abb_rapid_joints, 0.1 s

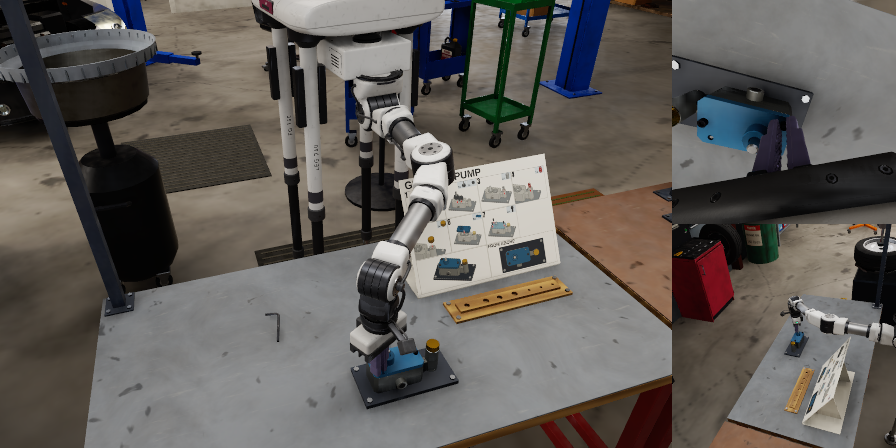R joints 2 91 102 51 82 82 106, 848 -300 80, 0 1 -100, 37 -93 -1, 8. Torso joints 673. Base. Camera 1452 -618 872, -78 31 -55, 39 92 -3
MoveAbsJ [1.6,90.9,102.0,50.9,82.1,81.9,106.3], vmax, fine, tool0;
g_MoveTo 7.8;
Set_torso [673.0];
Set_base [0.0,0.0,0.0];

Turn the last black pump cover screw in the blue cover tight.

MoveAbsJ [1.5,90.9,101.7,51.1,82.4,81.9,113.7], vmax, fine, tool0;
g_MoveTo 0.0;
Set_base [0.0,-0.1,0.0];
